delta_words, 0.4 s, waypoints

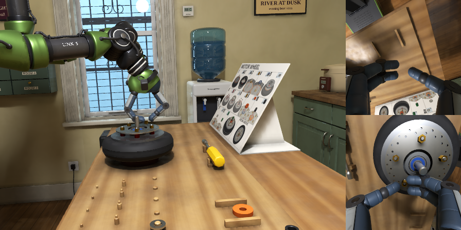R -83 169 819, 0 100 -1, -98 0 -19, 11, tips 0 -14 129, 12 14 130, -12 14 130. L -139 116 1152, 0 100 0, 42 0 91, 16, tips 0 17 129, 12 -16 131, -12 -16 131. Base. Camera 284, -1 18 98, 100 4 0

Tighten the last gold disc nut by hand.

R right 1 down 6 tipaway 0 open 1t500499500i500500499m500500499 L right 0 open 1t500500500i500500500m500501500 B500500500
